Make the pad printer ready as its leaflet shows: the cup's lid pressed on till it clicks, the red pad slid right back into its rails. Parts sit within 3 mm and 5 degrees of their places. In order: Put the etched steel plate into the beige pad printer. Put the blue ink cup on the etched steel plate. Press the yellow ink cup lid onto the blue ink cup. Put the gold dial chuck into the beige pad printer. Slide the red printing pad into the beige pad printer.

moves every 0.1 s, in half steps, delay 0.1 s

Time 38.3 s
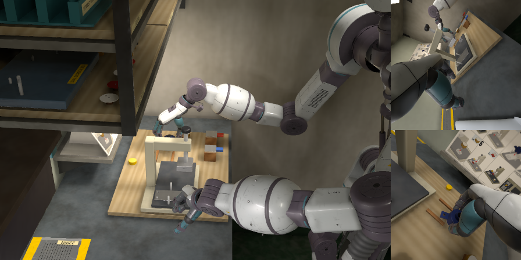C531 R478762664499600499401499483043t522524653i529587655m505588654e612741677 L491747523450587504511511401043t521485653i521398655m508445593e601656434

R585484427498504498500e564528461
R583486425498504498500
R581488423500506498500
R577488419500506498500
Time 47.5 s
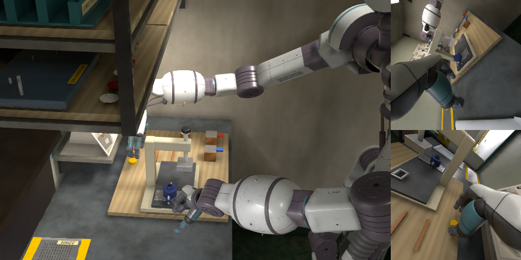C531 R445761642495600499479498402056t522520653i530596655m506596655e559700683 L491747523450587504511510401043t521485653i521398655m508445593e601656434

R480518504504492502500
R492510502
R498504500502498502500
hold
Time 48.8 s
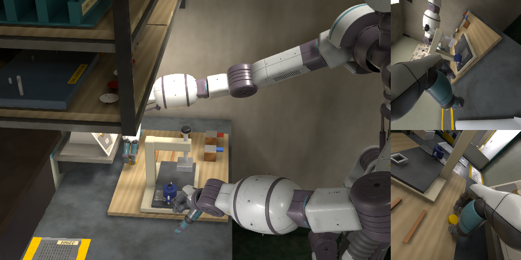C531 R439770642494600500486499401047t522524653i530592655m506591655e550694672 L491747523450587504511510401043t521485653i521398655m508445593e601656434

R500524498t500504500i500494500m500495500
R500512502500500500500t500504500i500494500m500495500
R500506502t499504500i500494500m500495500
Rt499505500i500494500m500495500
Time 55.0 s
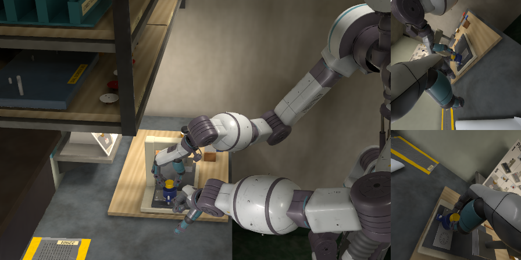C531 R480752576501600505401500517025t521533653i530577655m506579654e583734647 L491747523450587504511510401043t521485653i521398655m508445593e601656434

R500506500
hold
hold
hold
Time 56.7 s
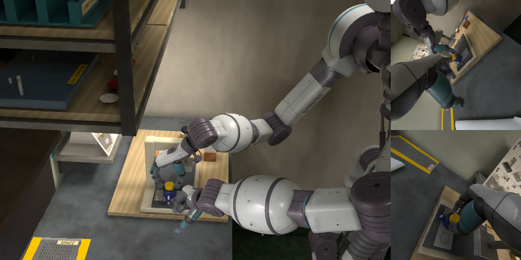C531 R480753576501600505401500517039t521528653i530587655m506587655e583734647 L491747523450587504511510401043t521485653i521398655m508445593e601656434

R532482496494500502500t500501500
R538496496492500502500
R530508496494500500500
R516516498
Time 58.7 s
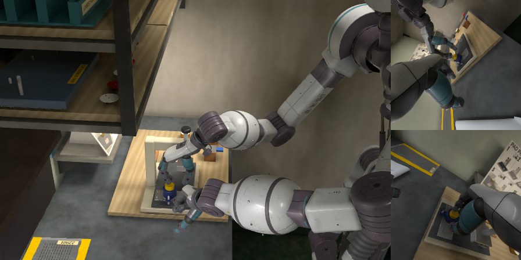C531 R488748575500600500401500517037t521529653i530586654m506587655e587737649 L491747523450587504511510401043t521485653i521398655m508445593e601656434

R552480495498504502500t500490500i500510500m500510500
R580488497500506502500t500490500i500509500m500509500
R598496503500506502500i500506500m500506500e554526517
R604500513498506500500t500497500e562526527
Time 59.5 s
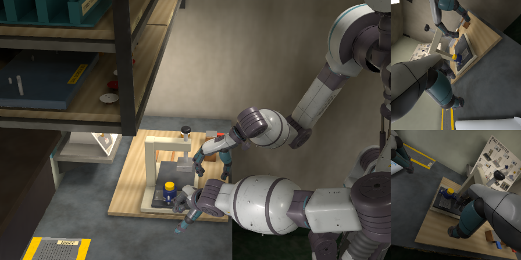C531 R521745582497600498403497525062t521517653i530599654m506599655e608745658 L491747523450587504511511401043t521485653i521398655m508445593e601656434

R531498600502508498500e547492579
R515498608502508498500e537486582
R499496610502506498500e531482580
R493500608502504498500e531480576
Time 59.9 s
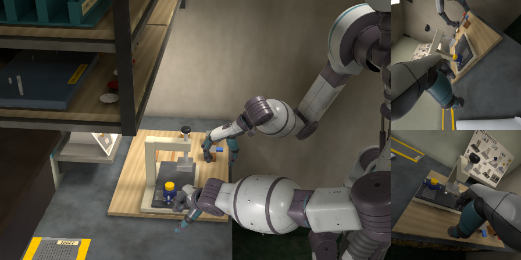C531 R527744604497600498405498530062t521517653i530599654m506599655e618744674 L491747523450587504511511401043t521485653i521398655m508445593e601656434

R483494606500506500500e525474572
R479496606500506498500
R477500606502506498500
R471502606502504500500
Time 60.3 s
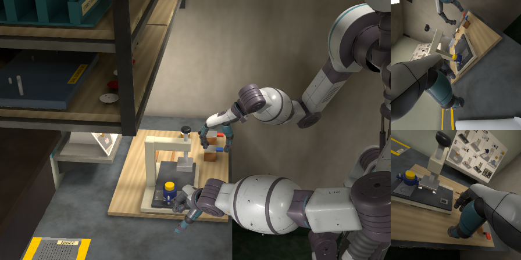C531 R523743627498600498406499534062t521517653i530599654m506599655e625739690 L491747523450587504511511401043t521485653i521398655m508445593e601656434

R469504604502506500500e519468560
R467504604
R463506602500506500500
R461510600500506500500
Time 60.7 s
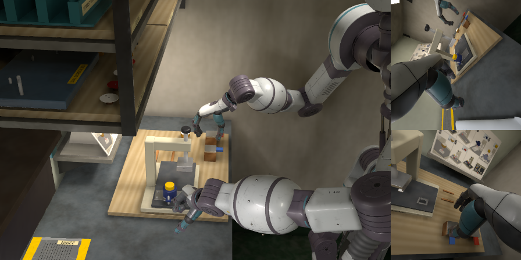C531 R516744649499600499407499537062t521517653i530599654m506599655e629732702 L491747523450587504511511401043t521485653i521398655m508445593e601656434

R459516598502506500500
R455518598502506500500e504476534
R453524595502508500500e500478530
R453528591502508500500
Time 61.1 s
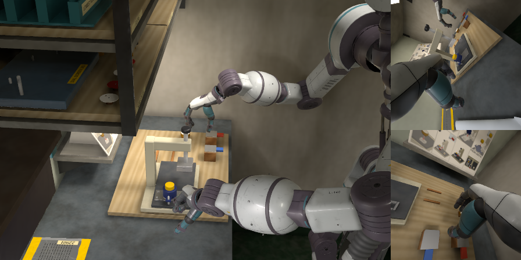C531 R507748670500600499409500541062t521517653i530599654m506599655e630727710 L491747523450587504511510401043t521485653i521398655m508445593e601656434

R451534587502506502500
R453538579502506502500
R459540566502506500500
R467538548500506500500
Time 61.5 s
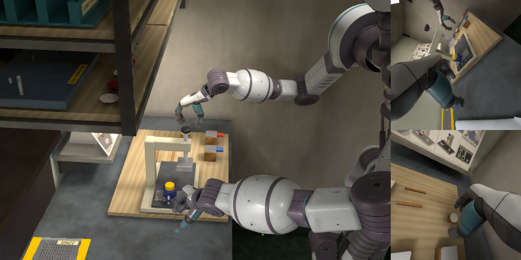C531 R498754687500600500411500545062t521517653i530599654m506599655e628724713 L491747523450587504511510401043t521485653i521398655m508445593e601656434

R480532528
R490524514502502502500
R498514504502502502500
hold
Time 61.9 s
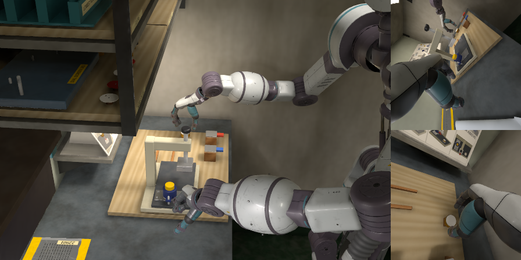C531 R493761694500600500412501548062t521517653i530599654m506599655e626724713 L491747523450587504511510401043t521485653i521398655m508445593e601656434

hold
hold
hold
R498510500t500505500i500497500m500496500
R498520500t500506500i500495500m500495500
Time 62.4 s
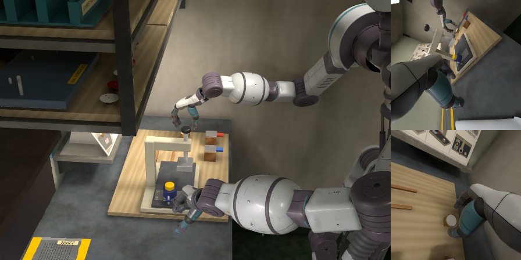C531 R493762694500600500412500548062t521517653i530599654m506599655e627725712 L491747523450587504511510401043t521485653i521398655m508445593e601656434

R498532500t500506500i500495500m500495500
R498538500t500504500i500495500m500495500
R498534500t500504500i500495500m500495500
R500524500500502502500t500504500i500495500m500495500
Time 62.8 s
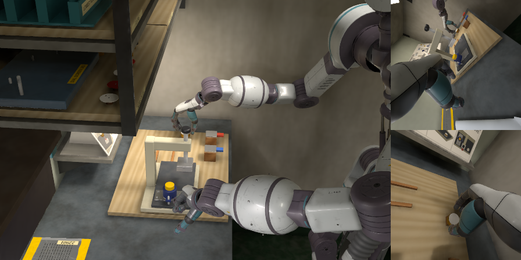C531 R493768694500600500412500548050t521523653i530593654m506594655e627726710 L491747523450587504511510401043t521485653i521398655m508445593e601656434

R500512500t500504500i500495500m500495500
Rt500504500i500495500m500495500
Rt500504500i500495500m500495500
Rt500499500i500495500m500495500
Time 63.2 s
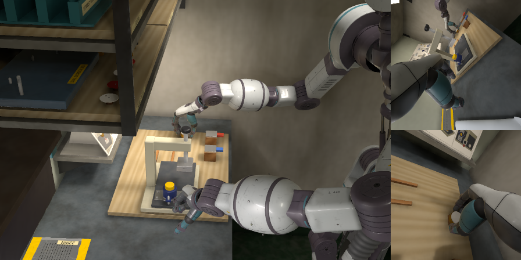C531 R492771694499600500413500549040t521527654i530587654m506587655e628727709 L491747523450587504511510401043t521485653i521398655m508445593e601656434

Rt500501500i500499500m500499500
Rt501511498i500495499m500497499
Rt502522495i500490497m500495498
Rt502528493i500485496m500492497
hold
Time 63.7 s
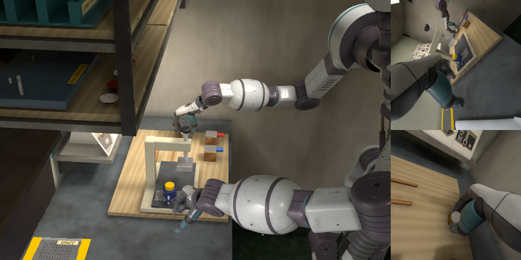C531 R493771694499600500413500549036t522529653i530584655m506585655e628727709 L491747523450587504511510401043t521485653i521398655m508445593e601656434

Rt502526493i499484496m500490497
Rt501520495i499488497m501492497
Rt501518496i499489498m501493498
R500500502i499489497
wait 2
R500488502e496492510
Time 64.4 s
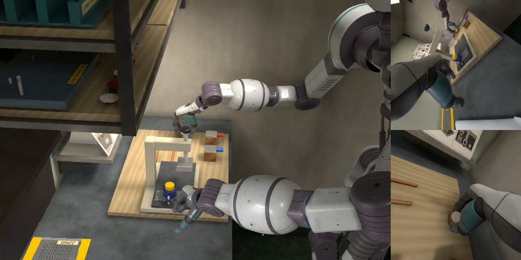C531 R493771694499600500413499549034t522529653i530583655m506585655e628727709 L491747523450587504511510401043t521485653i521398655m508445593e601656434

R500476500
R500464490t501520495i499488497m500492497
R500460476t501523494i499486496m500491497
R503466448t501525494i499485496m501490497
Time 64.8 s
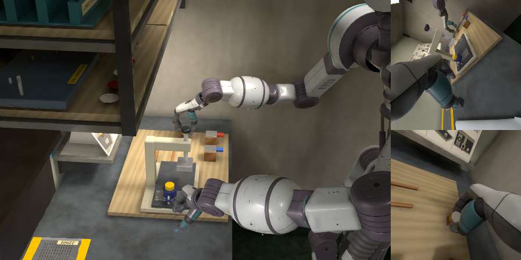C531 R493766693499600500413499549034t522529653i530584654m505585655e628726711 L491747523450587504511510401043t521485653i521398655m508445593e601656434

R505472420t501523494i500487496m501491497
R507480404t501525493i500485496
R507484398t502526493i499484496m501490497
R505488396e470522456
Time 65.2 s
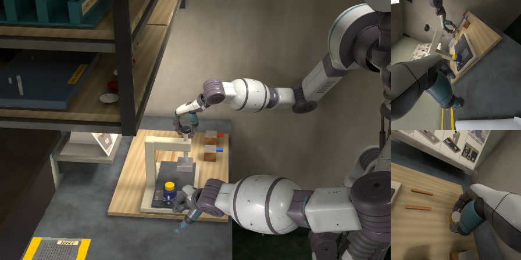C531 R494761676499600500413499549034t522530653i531583654m506585655e624730705 L491747523450587504511510401043t521485653i521398655m508445593e601656434

R505488398i499484495
R503488400
R503488398
R501486396
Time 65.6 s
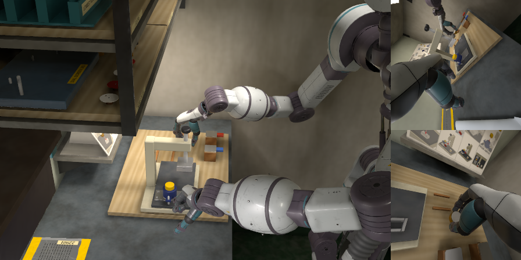C531 R495759657499600500413499549034t522530653i530583654m506585655e618735695 L491747523450587504511510401043t521485653i521398655m508445593e601656434

R501488396e463518442
R501490400e463514442
R501490408e467512442
R499494422e475510448
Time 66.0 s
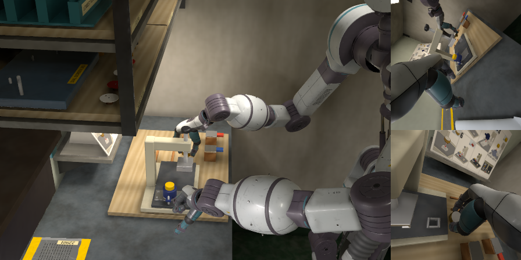C531 R495756635499600500413499549034t522530653i530583654m506585655e611739682 L491747523450587504511510401043t521485653i521398655m508445593e601656434

R501500438e482508458
R500506458e490506472
R500508476
hold
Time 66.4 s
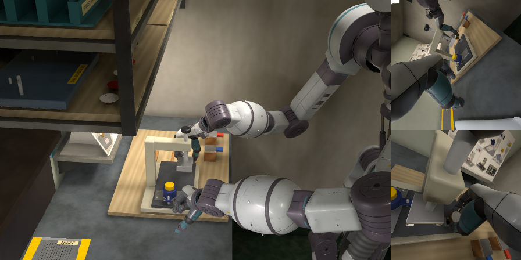C531 R495756621499600500413499549034t522530653i530583654m506585655e607741673 L491747523450587504511510401043t521485653i521398655m508445593e601656434

R502502498
hold
hold
hold
R502506498
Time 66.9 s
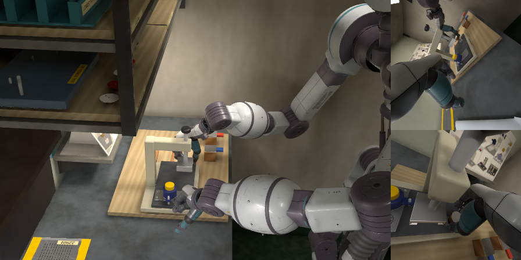C531 R495757620499600500413500549034t522530653i530583654m506585655e607741672 L491747523450587504511510401043t521485653i521398655m508445593e601656434

R502512496
R502516496502500498500
R500514498
R500516500
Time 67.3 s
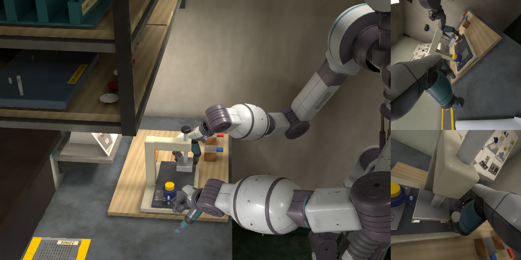C531 R496760619500600501413500549034t522530653i530583654m506585655e608741671 L491747523450587504511510401043t521485653i521398655m508445593e601656434

R500516500
R500510500
hold
hold
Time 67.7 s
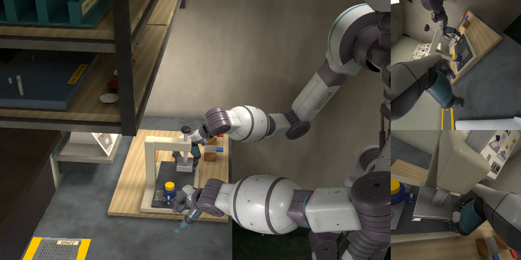C531 R496762619500600501413500549034t522530653i530583654m506585655e609742671 L491747523450587504511510401043t521485653i521398655m508445593e601656434

hold
R500502500t501520495i499488497m500492497
Rt500507499i500496499m500497499
Rt500499500i500501500m500501500
hold
Rt500499500i500501500m500501500
Rm500501500
Rt500497500i500502500m500503500
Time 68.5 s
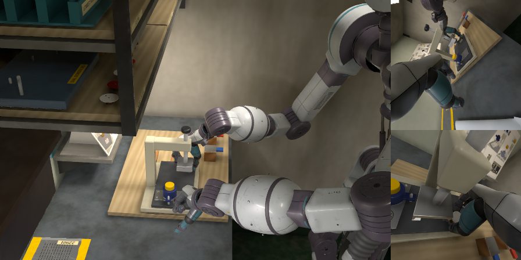C531 R496763619500600501413500549039t521527653i531586655m506587655e609742671 L491747523450587504511510401043t521485653i521398655m508445593e601656434

Rt500494500i500507500m500507500
Ri499508500m500506500
Rt500498500i499505500m500503500
Rt500501500i499501500
Ri500499500
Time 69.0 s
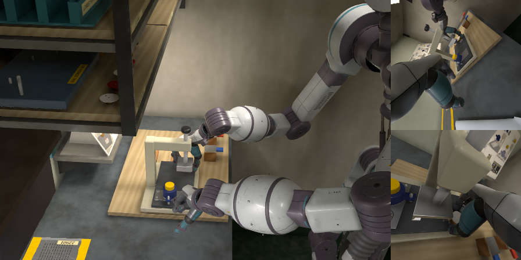C531 R496763619500600501413500549050t521523653i530593655m506593655e609742671 L491747523450587504511510401043t521485653i521398655m508445593e601656434

R500498500
R500490500
R500478500
R500462500
R500454500
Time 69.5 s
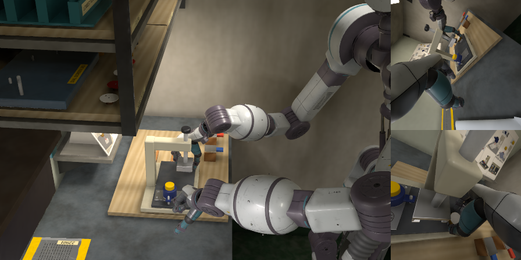C531 R496759619500600501413500549049t521523653i530592655m506593655e608742671 L491747523450587504511510401043t521485653i521398655m508445593e601656434

R500460500e482492504
R500472500500500500500
R500486500
hold
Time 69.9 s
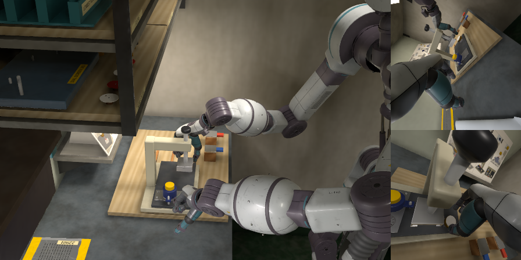C531 R496752619500600501413499549049t521524653i530592655m506593655e605740671 L491747523450587504511510401043t521485653i521398655m508445593e601656434

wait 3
R500500500
Rt500496500i499506501m500494497
Rt500485502i497518502m501478484
Rt500473501i494525501m502464460
Rt500471499i493529497m502471450
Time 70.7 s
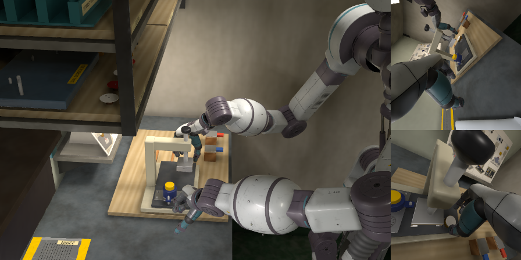C531 R496751619500600501413500549053t521519654i529600656m506584650e605740671 L491747523450587504511510401043t521485653i521398655m508445593e601656434

Rt500478496i495520496m502486458
Rt500488497m501497478
Rm501499491
hold
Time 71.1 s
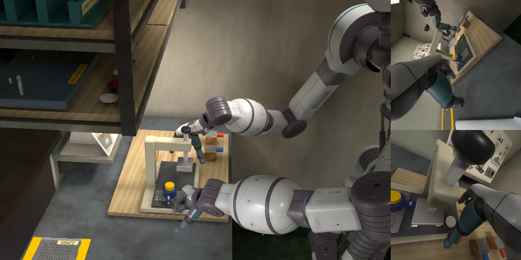C531 R496751619500600501413500549082t521489653i522628653m508555598e605740671 L491747523450587504511510401043t521485653i521398655m508445593e601656434

Rt500504501i499499500m500500499
R504498504498504502500t500508501i499495501
R508496512496510506500t500511501i499492502
R518496526494516512500t500511500i500491501
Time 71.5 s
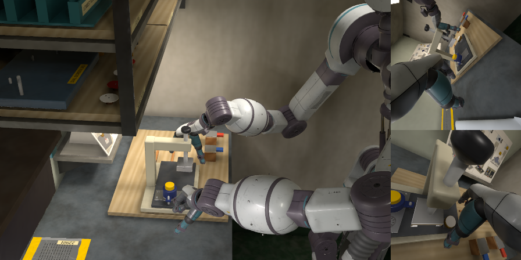C531 R496751619500600501413500549082t521489653i521628653m509554593e605740671 L491747523450587504511510401043t521485653i521398655m508445593e601656434

R530496544492522518500t500510500i500490501
R539500558490526520500t500510500i500490500
R543500564488528520500t500510500i500490500
R543500566490528522500t500511500i500489500e586510527
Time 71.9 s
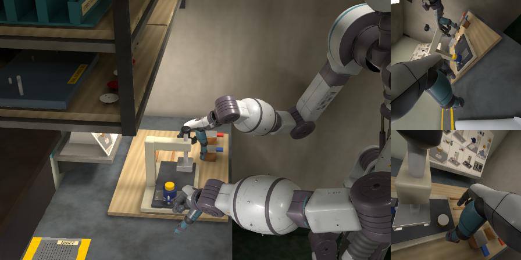C531 R501751628488599495422494562060t521504653i521615655m508554593e617743674 L491747523450587504511511401043t521485653i521398655m508445593e601656434

R543502566490528522500t500511500i500489500e588508525
R543504564490528520500t500511500i500489500e588506517
R541504562490528520500t500510500i500489500e586506507
R539502558490528522500t500498500i500499500e584504499
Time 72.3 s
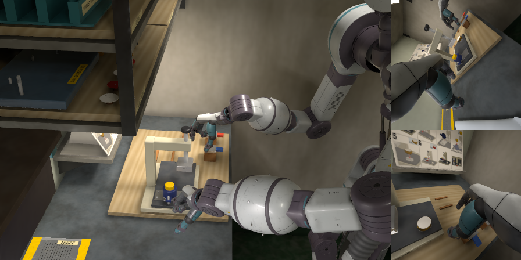C531 R509751640473596490436490576042t521516653i521602655m508554593e636745679 L491747523450587504511511401043t521485653i521398655m508445593e601656434

R541506556490528520500t500505499i501493499m500500498e582504493
R539504556490530520500t500499500i500498500m500500499e580502489
R539504558490530520500t500504500i500495500m500500501e578500485
R539508558490528522500t500502500i500497500m500500501e578500481
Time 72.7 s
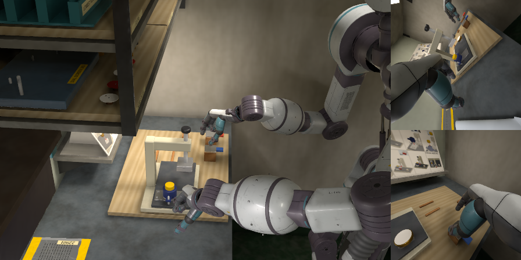C531 R518751655455589490458489590031t521522653i522593654m509554592e654746678 L491747523450587504511511401043t521485653i521398655m508445593e601656434

R541510560490528522500t501513498i502487498m500500498e576498479
R541508560490530520500t500501500i500499500m500501500e572498473
R539506560492530520500t500504500i500496500m500500499e568496469
R541514558492528520500t499495501i499506501m500500502e566494467
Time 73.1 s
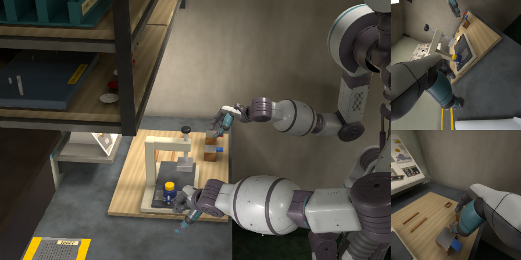C531 R525752667442581493477492597021t522529652i523586654m509554591e670745674 L491747523450587504511510401043t521485653i521398655m508445593e601656434

R539518556490526520500e558488491
R529516546492522518500m500500501e540484514
R522516536494518514500t500499500e526488508
R514518522496514508500e516496490
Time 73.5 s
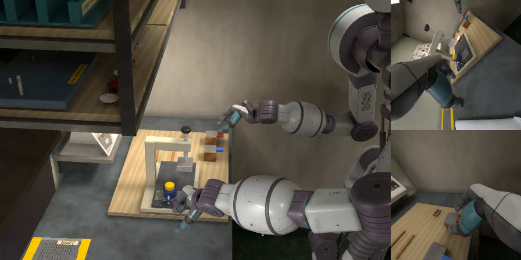C531 R533754680429570501499498600027t521525653i522591655m509554593e683743673 L491747523450587504511511401043t521485653i521398655m508445593e601656434

R508516510498510504500
R502508502
hold
hold
